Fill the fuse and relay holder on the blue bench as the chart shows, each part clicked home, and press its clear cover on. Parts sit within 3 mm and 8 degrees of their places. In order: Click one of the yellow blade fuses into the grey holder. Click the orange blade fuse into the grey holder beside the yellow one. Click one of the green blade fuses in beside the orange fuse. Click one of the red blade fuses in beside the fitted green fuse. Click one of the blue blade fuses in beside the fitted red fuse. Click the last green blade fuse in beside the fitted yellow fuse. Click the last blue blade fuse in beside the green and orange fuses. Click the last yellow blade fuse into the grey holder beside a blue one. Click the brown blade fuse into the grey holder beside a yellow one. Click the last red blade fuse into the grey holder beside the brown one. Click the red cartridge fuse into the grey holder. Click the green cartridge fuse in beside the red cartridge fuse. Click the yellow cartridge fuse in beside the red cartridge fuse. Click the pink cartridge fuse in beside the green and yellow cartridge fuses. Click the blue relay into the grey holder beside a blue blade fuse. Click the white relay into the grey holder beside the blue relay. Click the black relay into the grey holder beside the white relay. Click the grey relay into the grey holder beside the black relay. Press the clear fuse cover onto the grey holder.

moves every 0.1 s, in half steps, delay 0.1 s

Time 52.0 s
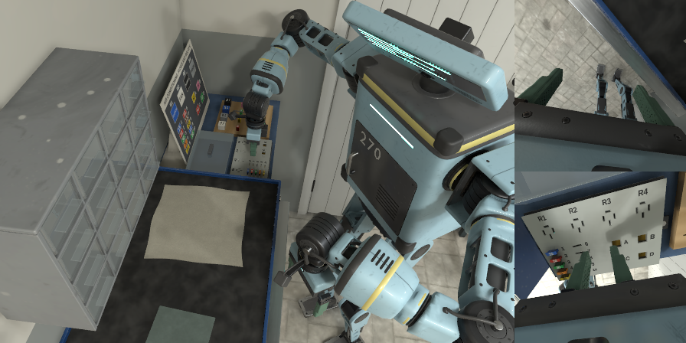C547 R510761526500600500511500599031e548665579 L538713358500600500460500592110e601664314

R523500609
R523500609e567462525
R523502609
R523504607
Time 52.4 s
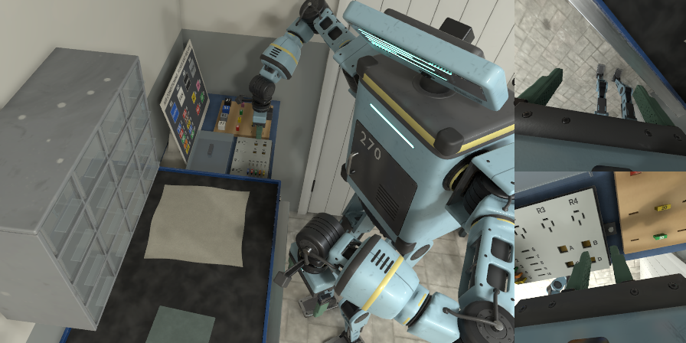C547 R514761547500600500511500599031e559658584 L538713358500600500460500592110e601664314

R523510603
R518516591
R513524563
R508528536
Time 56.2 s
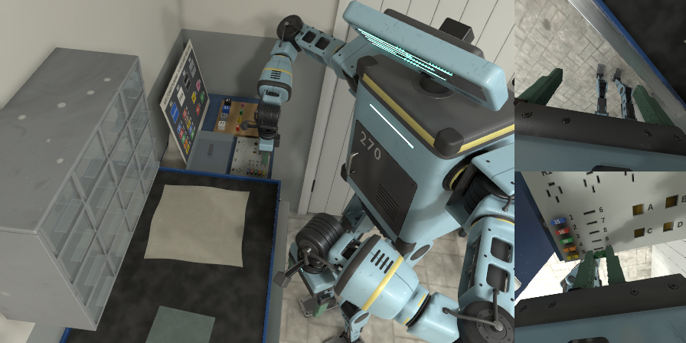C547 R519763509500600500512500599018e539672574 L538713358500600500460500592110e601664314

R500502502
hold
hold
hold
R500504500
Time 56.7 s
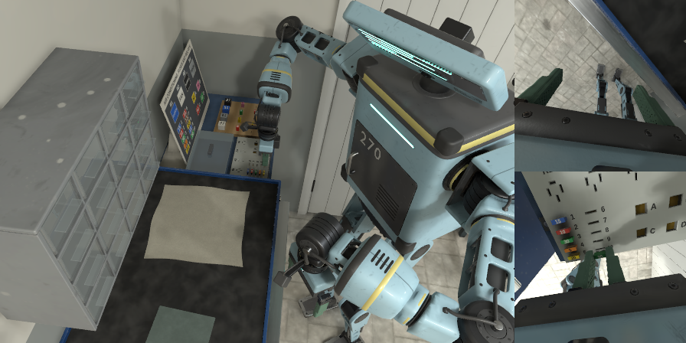C547 R519764509500600500512500599018e540672574 L538713358500600500460500592110e601664314

R500506500
R500508500
R500508500
R500510500
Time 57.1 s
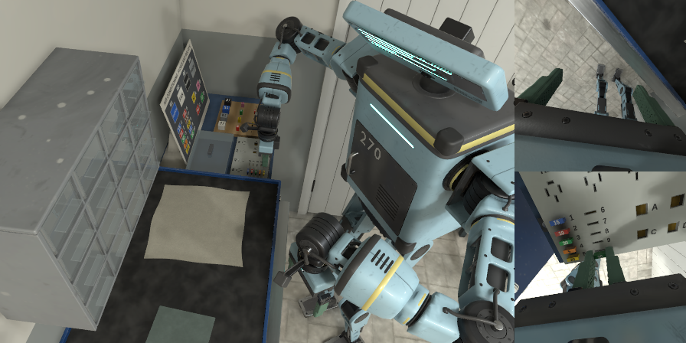C547 R519765509500600500512500599018e539672573 L538713358500600500460500592110e601664314

R500510500
R500512500
R500516500
R500518500
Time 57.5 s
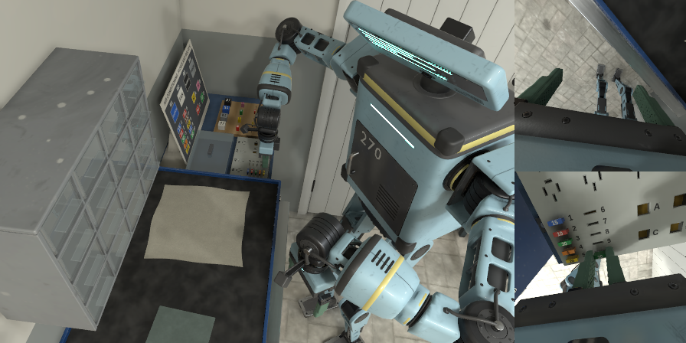C547 R519766509500600500512500599018e539673573 L538713358500600500460500592110e601664314

R500520502
hold
hold
R500506502
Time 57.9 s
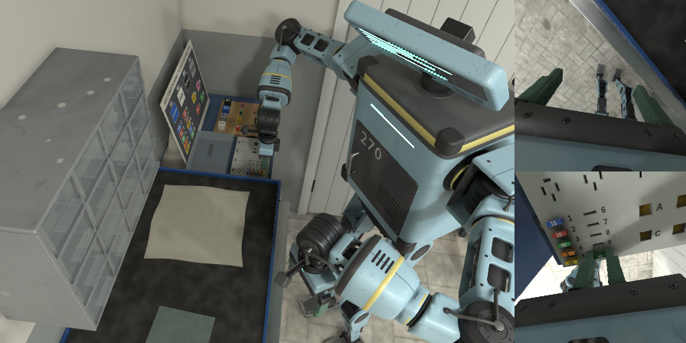C547 R519767509499600500512500599018e539673573 L538713358500600500460500592110e601664314

R500500502
R500498502
hold
hold
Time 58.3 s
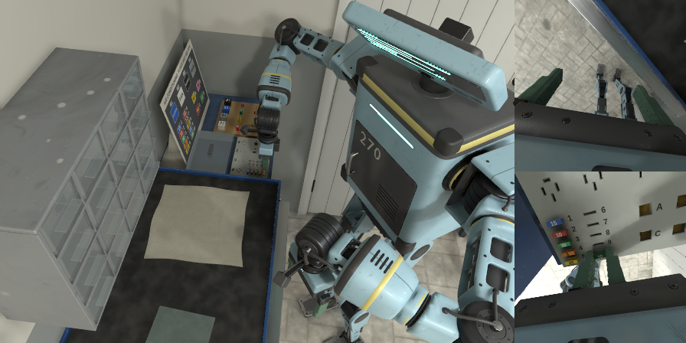C547 R519767509500600500512500599018e539673573 L538713358500600500460500592110e601664314

hold
R500498502500500500510
hold
hold
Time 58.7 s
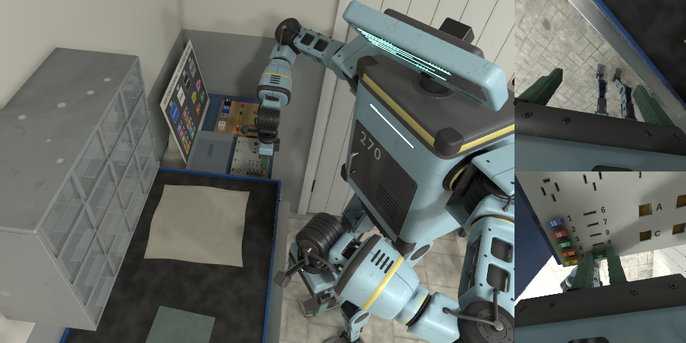C547 R519767510500600500512500599028e539673573 L538713358500600500460500592110e601664314

hold
R500498498
R500484502
R500470510
R502470540
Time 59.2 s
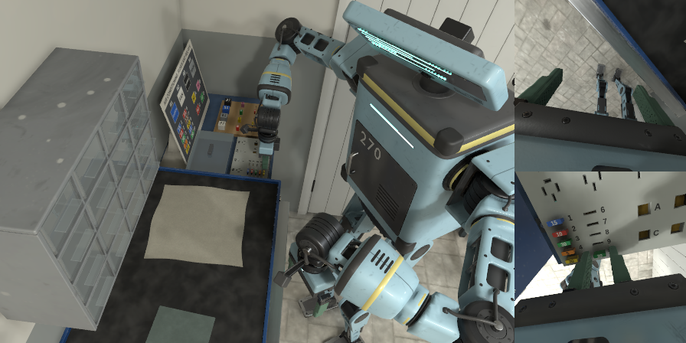C547 R519765510500600500512500599028e540671574 L537713358500600500460500592110e601664314

R501480572500500500503
R503490594
R503498604e570454533
R503500608e571458529
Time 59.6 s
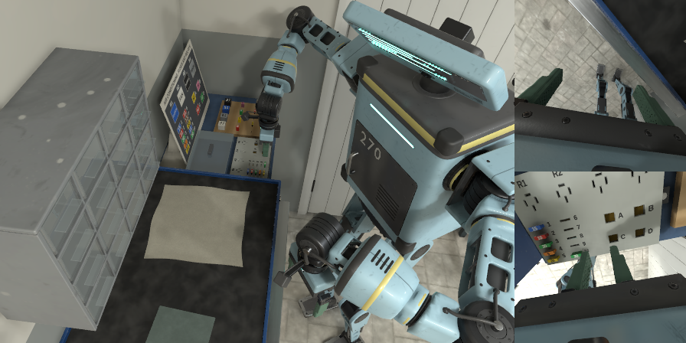C547 R520761526500600500511500599031e554661582 L538713358500600500460500592110e601664314

R503500606e565462521
R505502608e559466515
R505500610e551468510
R503500608
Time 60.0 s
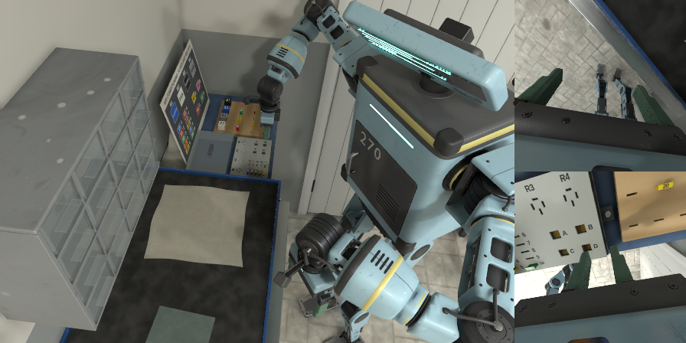C547 R521761549500600500511500599031e567653585 L538713358500600500460500592110e601664314

R503502610
R503500610
R503500608e524492503
R503502608e520500503
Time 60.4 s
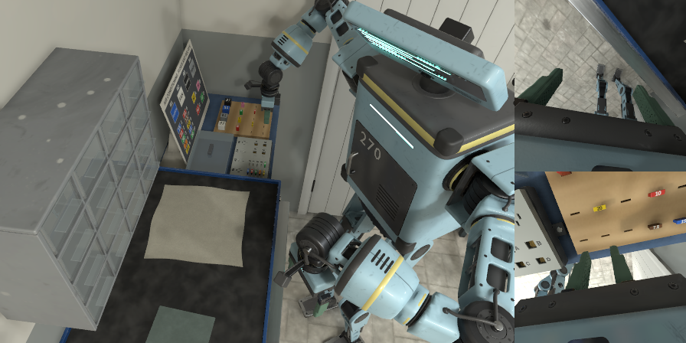C547 R522761573500600500512500599031e573649586 L538713358500600500460500592110e601664314

R503504608e512506503
R503510602e504512502
R502516588e496520502
R503524560502500498500
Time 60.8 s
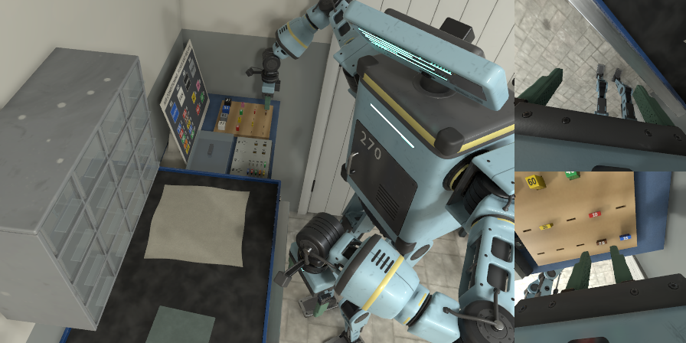C547 R523762595500600499512501599031e574652586 L538713358500600500460500592110e601664314

R500524534
R501518514
R500508504
hold
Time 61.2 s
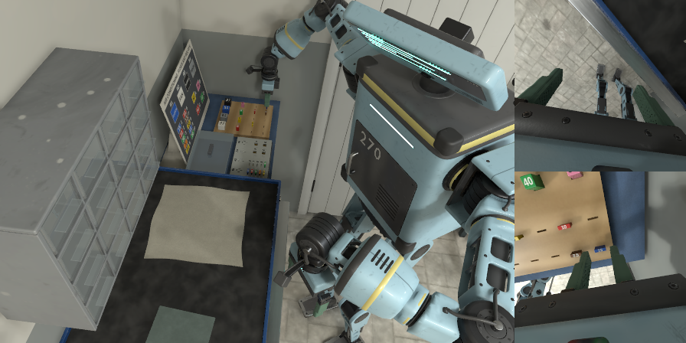C547 R523767602500600500512500599031e572654586 L538713358500600500460500592110e601664314

hold
R502512500
R502520500
R500522498
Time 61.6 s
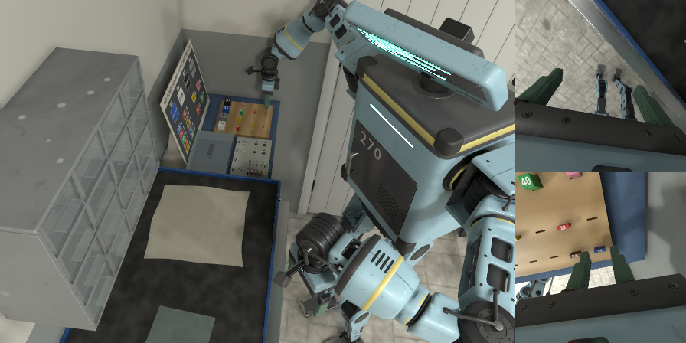C547 R523768602500600500512500599031e570655586 L538713358500600500460500592110e601664314

R500516500
R500510500
R500506500
hold
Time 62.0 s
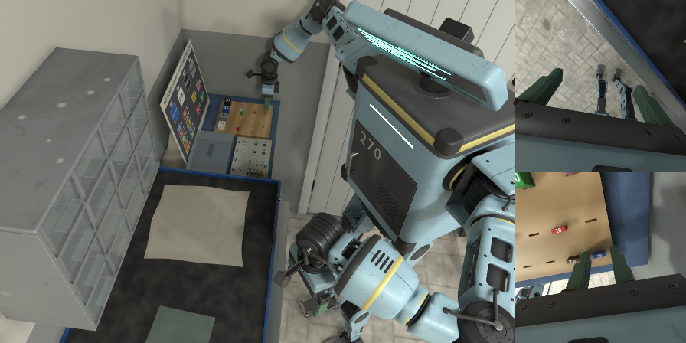C547 R523771602500600500512500599031e569657586 L538713358500600500460500592110e601664314

hold
R500500500500500500469
hold
hold
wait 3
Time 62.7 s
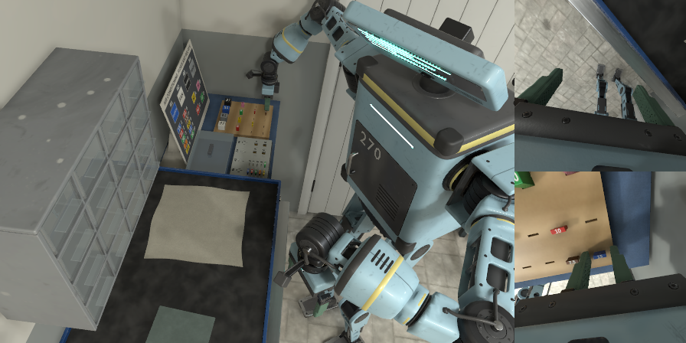C547 R523772602500600500512500599020e569657586 L538713358500600500460500592110e601664314

hold
hold
R500496500
R500480498
R500460492
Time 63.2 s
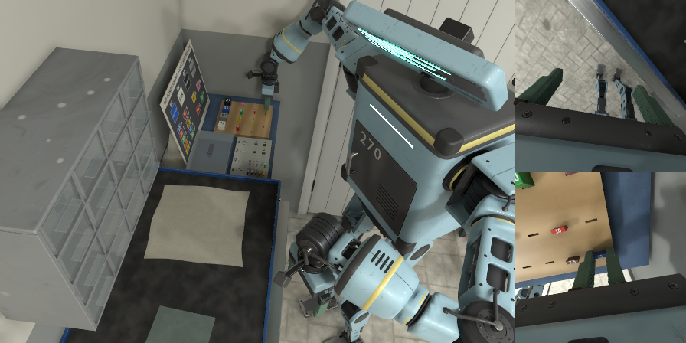C547 R523771602500600500512500599018e570656586 L538713358500600500460500592110e601664314

R498454464
R495458434
R492472410
R491486396e500490498
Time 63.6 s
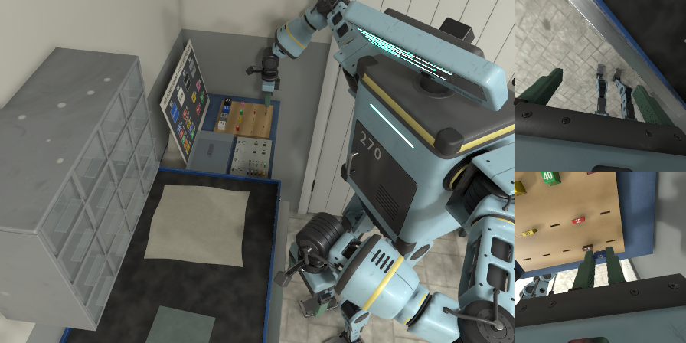C547 R522762592500600501512499599018e574649586 L538713358500600500460500592110e601664314

R493498392
R491500390
R493500392
R491500392
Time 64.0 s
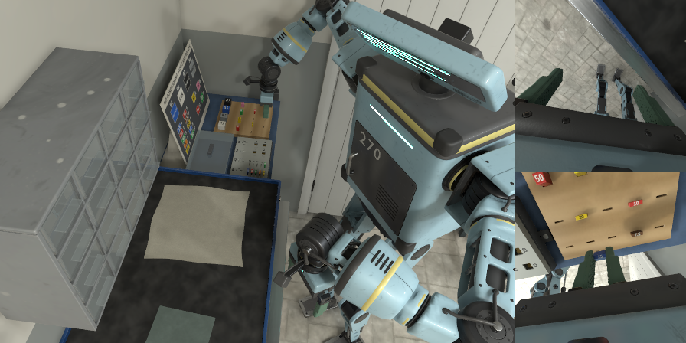C547 R520761569500600501512499599018e569651585 L538713358500600500460500592110e601664313

R493500394
R493500392498500500500
R493500392
R491500392
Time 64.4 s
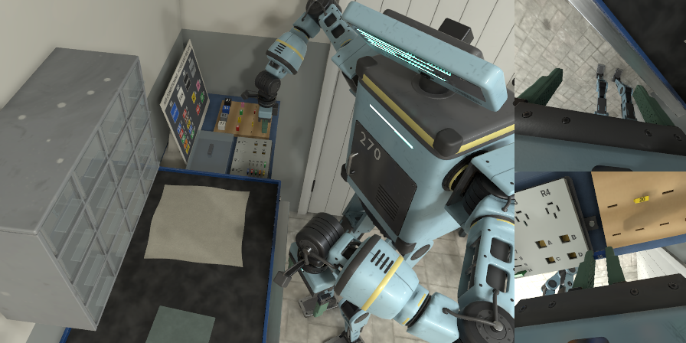C547 R518761546500600500512500599018e560656584 L538713358500600500460500592110e601664313

R491500392
R491500396
R493502400
R494506410
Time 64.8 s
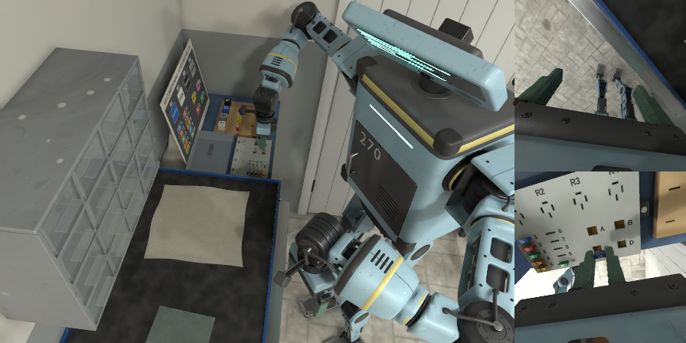C547 R516761523500600500512500599018e547666578 L538713358500600500460500592110e601664313

R495510434
R496512458
R499510480
R500506494
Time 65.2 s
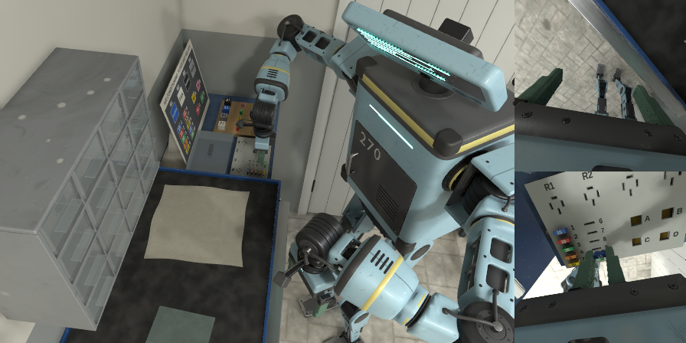C547 R515763510500600500512500599018e539672573 L538713358500600500460500592110e601664313

hold
hold
hold
R502504500
R500506500
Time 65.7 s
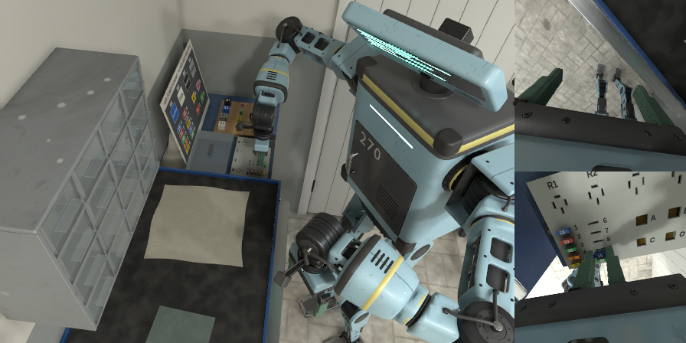C547 R515764510500600500512500599018e539672573 L538713358500600500460500592110e601664313

R500508500
R500508500
R500510500
R500512500
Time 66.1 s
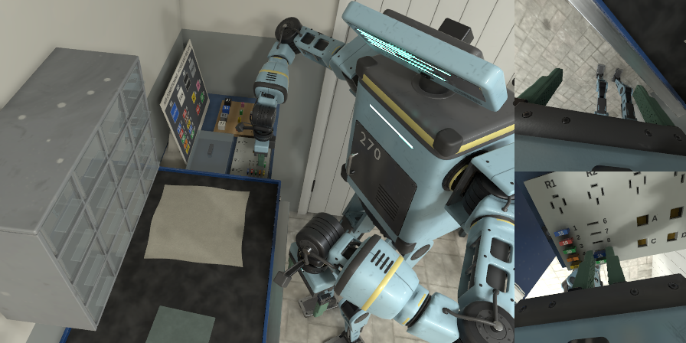C547 R515765510500600500512500599018e539673573 L538713358500600500460500592110e601664313

R500514500
R500518500
R500520502
R500520502e492502492
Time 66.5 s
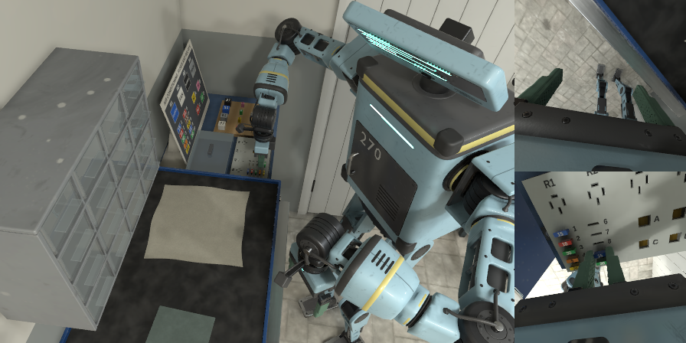C547 R515767510500600500512500599018e538674572 L538713358500600500460500592110e601664314

R500518502
R500516502
R500510502
R500504502
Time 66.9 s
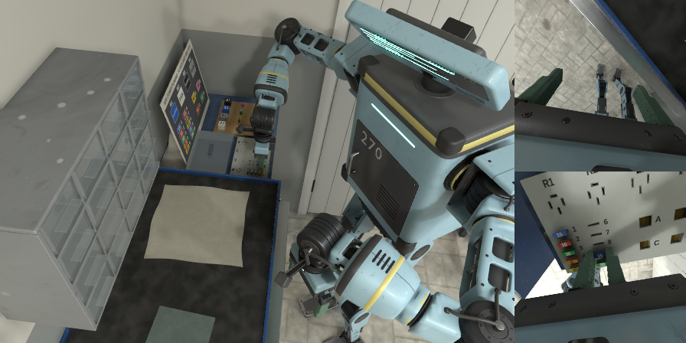C547 R515767510500600500512500599018e538673572 L538714358500600500460500592110e601664314

R500502502
hold
hold
hold
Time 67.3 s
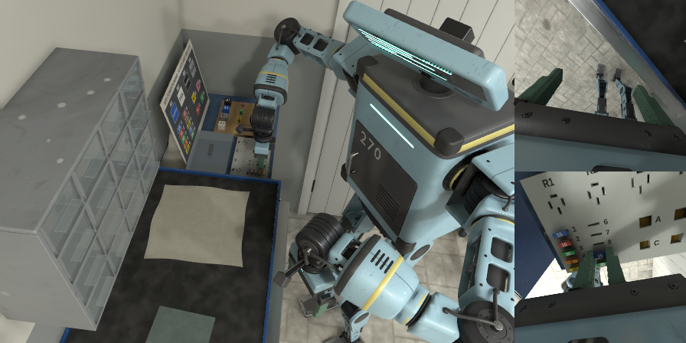C547 R515767510500600500512500599018e538673572 L538713358500600500460500592110e601664314

R500502502502500500510
hold
hold
hold
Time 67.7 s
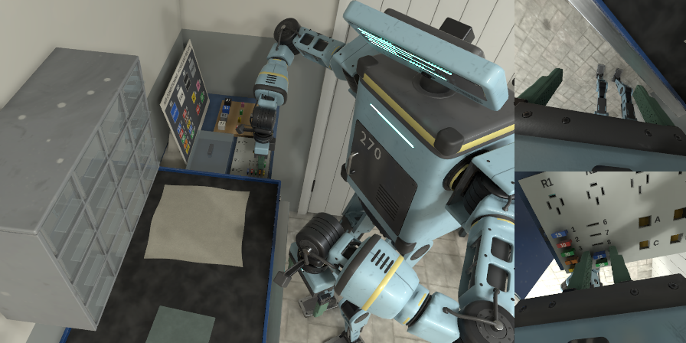C547 R515767510500600500512500599028e538673572 L538713358500600500460500592110e601664314

R500498500
R500484502
R498470510
R496470536
R491480565500500500503
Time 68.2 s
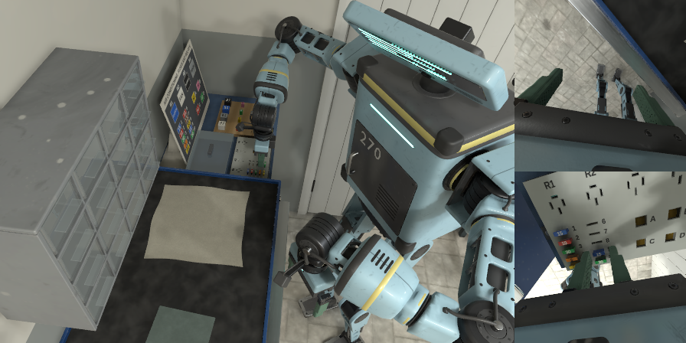C547 R515763512500600500512500599028e541670575 L538713358500600500460500592110e601664314

R488490585
R489498595
R487502599
R487500599
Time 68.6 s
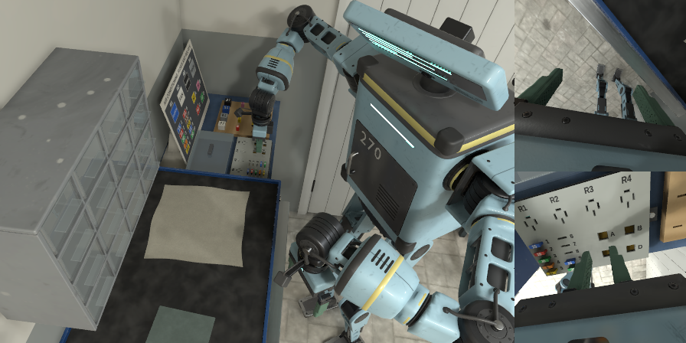C547 R513761528500600500512500599028e550664580 L538713358500600500460500592110e601664314

R487500599
R487502599e537478512
R487502599e535488510
R485504599e524488507
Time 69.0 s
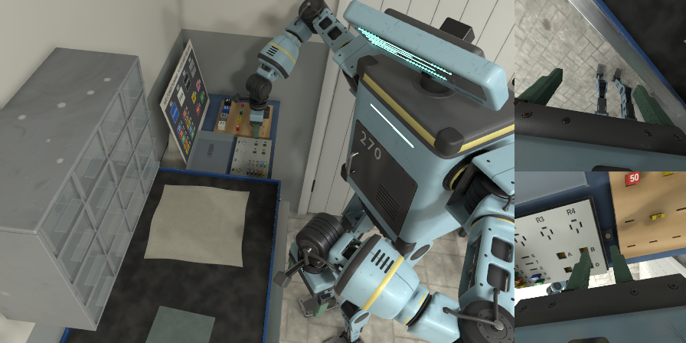C547 R510761552500600500512500599031e561657584 L538713358500600500460500592110e601664314

R486510589e512492503
R492518576
R494524550
R495526526
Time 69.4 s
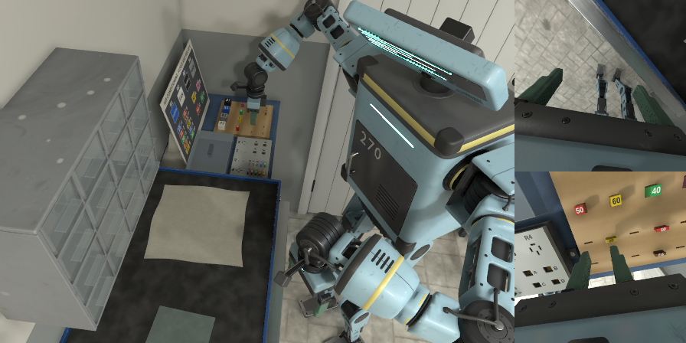C547 R508763568500600500512500599031e562656584 L538713358500600500460500592110e601664314

R498518510
hold
R500502500
hold
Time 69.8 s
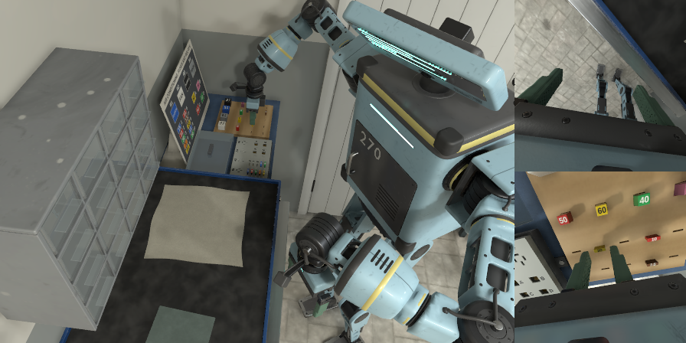C547 R507767572500600500512500599031e560657584 L538713358500600500460500592110e601664314

hold
hold
R500510500
R500520500
R500522500
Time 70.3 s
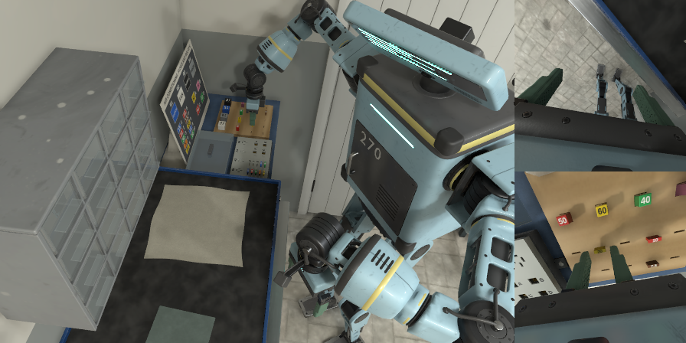C547 R507769572500600500512500599031e559658584 L538713358500600500460500592110e601664314

R500516500
R500510500
R500506500
hold
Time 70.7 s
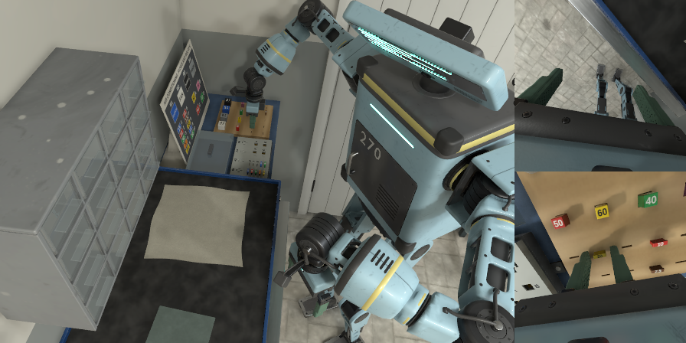C547 R507771572500600500512500599031e558659583 L538713358500600500460500592110e601664314

hold
R500500500500500500469
hold
hold
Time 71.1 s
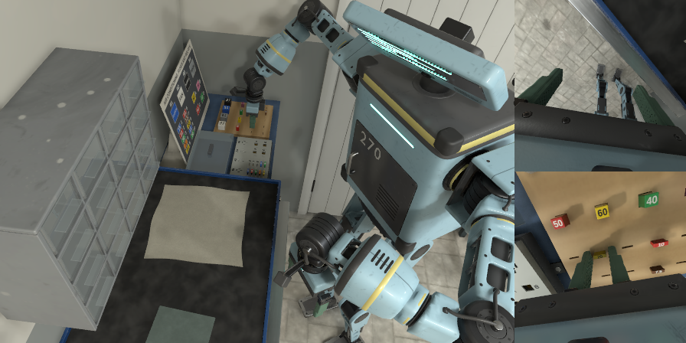C547 R507772572500600500512500599020e558659583 L538713358500600500460500592110e601664314

hold
R500496500
R500482500
R500464494
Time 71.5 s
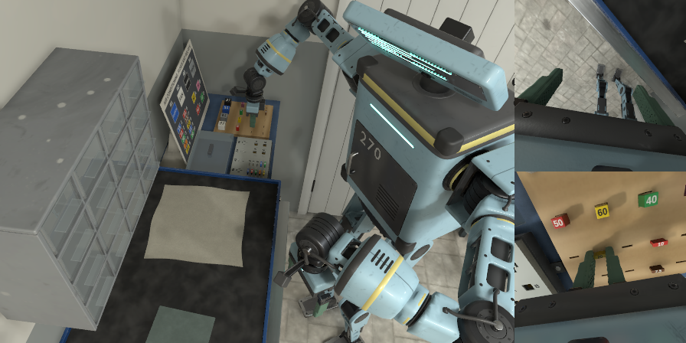C547 R507770572500600500512500599018e558659583 L538713358500600500460500592110e601664314

R503454472
R503456446
R504470422
R508484408
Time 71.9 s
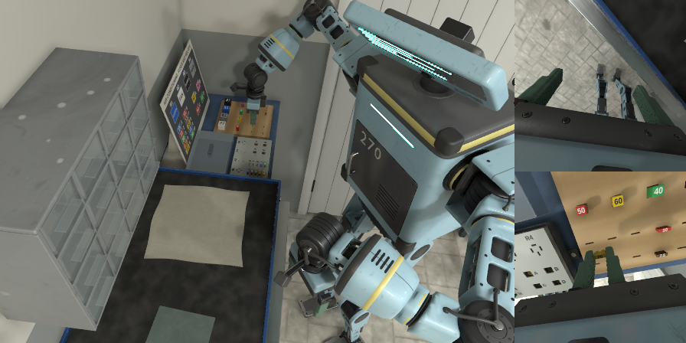C547 R508761561500600500512500599018e561656584 L538713358500600500460500592110e601664314

R509496403
R507500402
R507500400
R507500400498500500500
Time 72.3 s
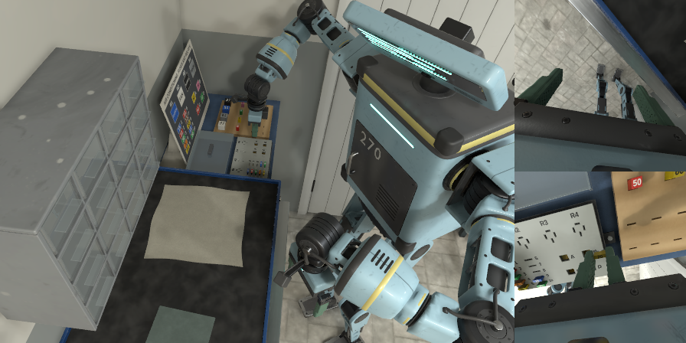C547 R509761543500600501512499599018e557658583 L538713358500600500460500592110e601664314

R509500401
R509500403
R508502410
R506506420
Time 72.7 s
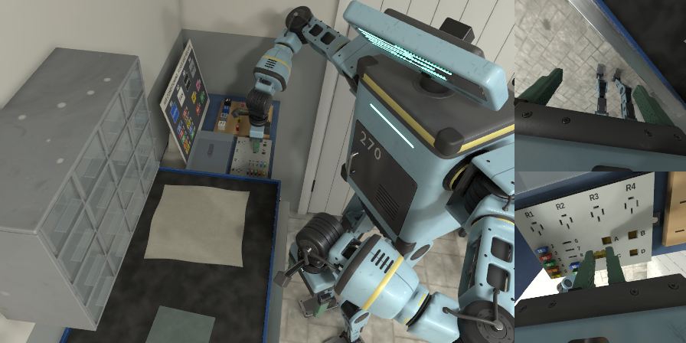C547 R511761519500600500512500599018e544667577 L538713358500600500460500592110e601664314

R503510442
R502514464
R503510484
R502506496
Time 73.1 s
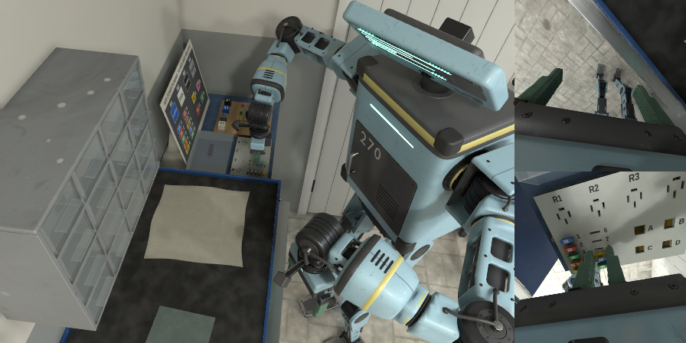C547 R512763510500600500512500599018e539672573 L538713358500600500460500592110e601664314

hold
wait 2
R500502500
R500506500
R502508500
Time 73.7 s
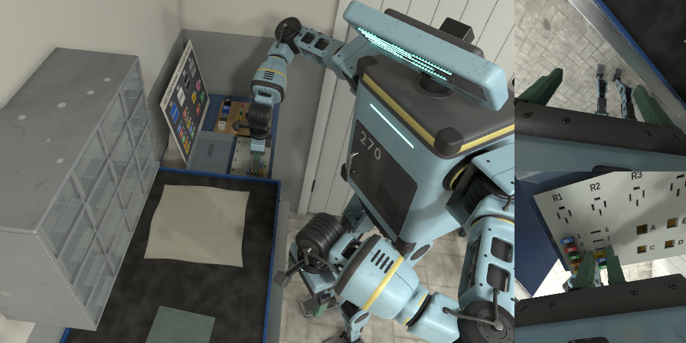C547 R512764510500600500512500599018e538673573 L538713358500600500460500592110e601664314

R500508500e494496496
R500508500
R500510500
R502514502
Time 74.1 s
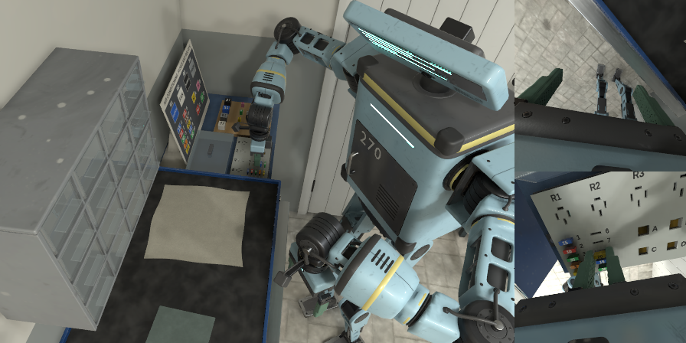C547 R512766510500600500512500599018e537673572 L538713358500600500460500592110e601664314

R502514502
R502518502
R502520502
hold
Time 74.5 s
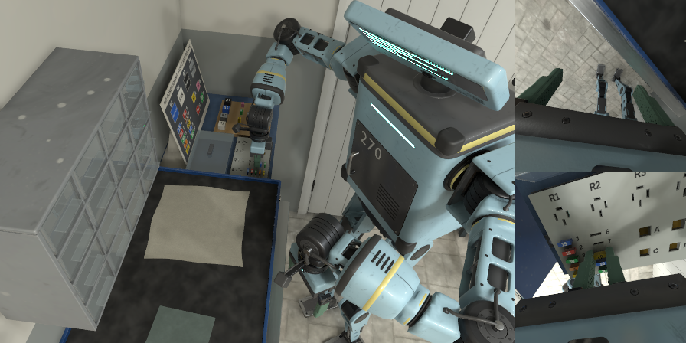C547 R512767510500600500512500599018e537673572 L538713358500600500460500592110e601664314

hold
R500504502
R500498502
hold
hold
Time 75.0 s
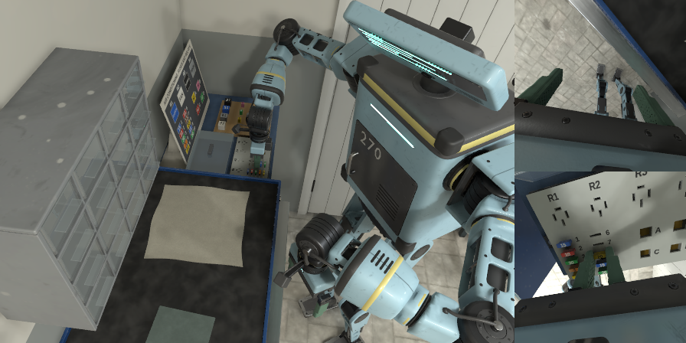C547 R512767510500600499512500599018e537673572 L537713358500600500460500592110e601664314

hold
hold
R500498502502500500510
hold
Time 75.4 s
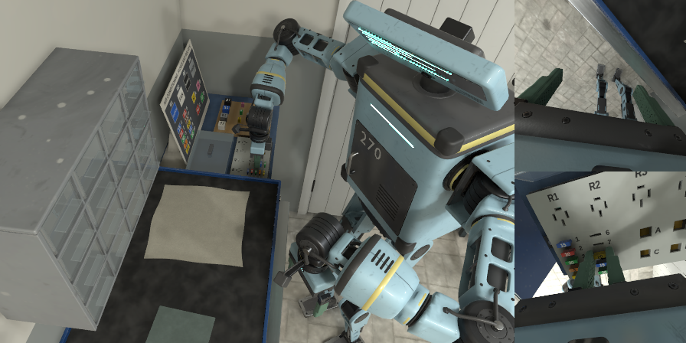C547 R512767510500600500512500599019e537673572 L538713358500600500460500592110e601664314

hold
hold
R502496498
R500482502
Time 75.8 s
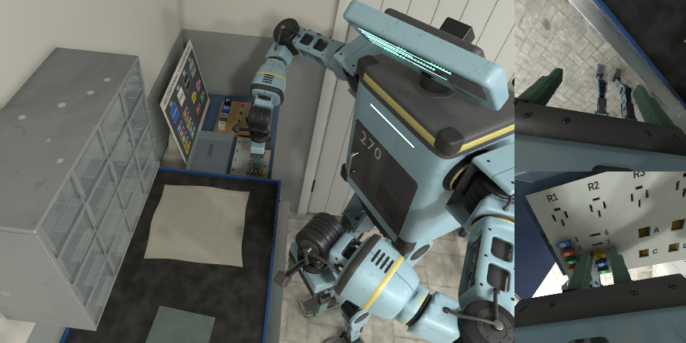C547 R512767510500600500512500599028e537673572 L538713358500600500460500592110e601664314

R501470512
R504472542
R507482572500500500503
R513492594
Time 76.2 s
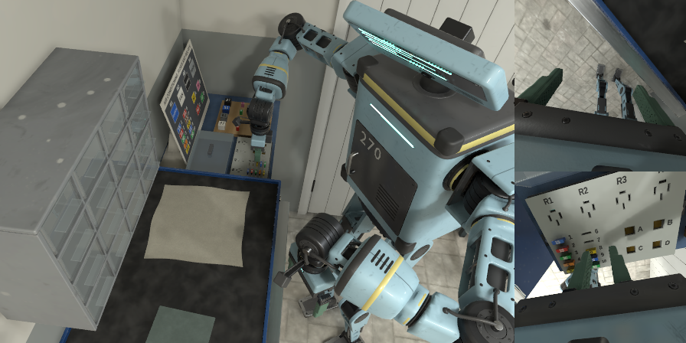C547 R513761519500600500512500599031e544667577 L538713358500600500460500592110e601664314

R513498603
R513500607
R511500610
R513500607e559466517
